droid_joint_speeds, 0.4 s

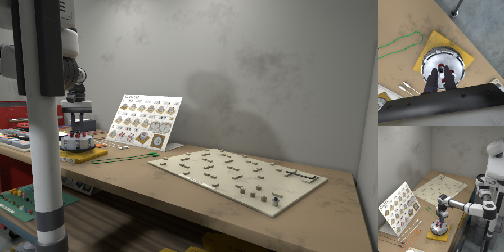R joints -105 100 94 129 85 81 -73, 521 243 122, 0 0 -100, -76 64 0, 16. Torso joints 680. Base. Camera -174 -592 299, 90 42 -14, 43 -90 4

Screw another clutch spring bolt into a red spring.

[0.00, 0.00, 0.00, 0.00, 0.00, 0.00, 0.04, 1.00, 0.000, 0.000, 0.000, 0.000]
